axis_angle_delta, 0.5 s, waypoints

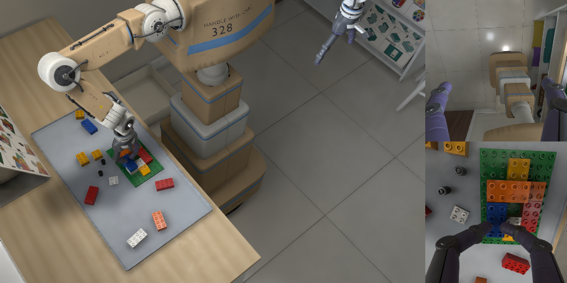R 107 -462 75, 0 0 -100, -3 100 0, 10, tips 0 -14 145, 0 13 145. L 383 142 485, 0 0 -100, 0 -100 0, 126, tips 0 75 146, 0 -74 147. Base. Camera 878 -799 1458, -39 38 -84, 62 78 6

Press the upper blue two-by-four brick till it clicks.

right position: 0.0 0.0 -1.5; gripper: 0.0; thumb: 0.0 0.1 0.2; index: 0.0 -0.1 0.2
left position: 0.0 0.0 0.0; rotation: -0.94 -0.35 0.01 0.1
base: 0.0 0.0 0.0
